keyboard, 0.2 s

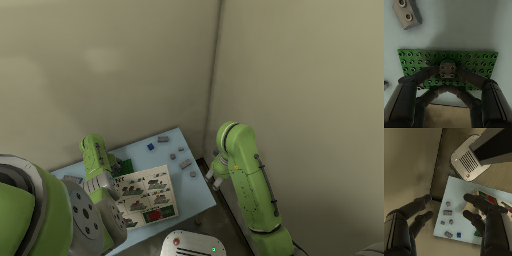R 108 616 226, 0 100 0, -76 0 -65, 60, tips 18 -38 146, 18 37 147, -18 37 147, -18 -38 147. L -421 902 358, 3 100 -8, 92 0 38, 25, tips 19 19 146, 18 -21 146, -18 -5 141, -18 5 141. Base. Camera 929, 0 81 58, 100 0 0

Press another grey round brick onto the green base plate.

L> x11 thumb 0 28 13 index -2 -38 21 middle 0 -20 12 ring 0 20 12
